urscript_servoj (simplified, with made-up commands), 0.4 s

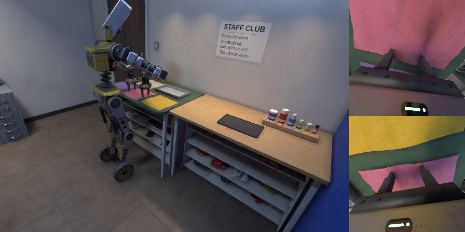R joints 59 31 -97 113 55 -80 -12, 310 -81 816, 0 0 -100, -99 -15 0, 64. L joints 51 42 -93 121 -130 81 2, 285 130 815, 0 0 -100, -99 -16 0, 64. Torso joints 473. Base. Camera -572 -1420 1451, 61 64 -47, 74 -67 6
right: servoj([1.0250, 0.5478, -1.7010, 1.9654, 0.9679, -1.3891, -0.2158])
right: rq_move(107)
left: servoj([0.8983, 0.7351, -1.6180, 2.1099, -2.2659, 1.4216, 0.0290])
left: rq_move(106)
set_torso([0.473])
set_base([0.000, 0.000, 0.0000])

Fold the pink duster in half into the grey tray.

right: servoj([1.0178, 0.5437, -1.7046, 1.9504, 0.9638, -1.3807, -0.2227])
left: servoj([0.8932, 0.7324, -1.6209, 2.0989, -2.2710, 1.4136, 0.0250])
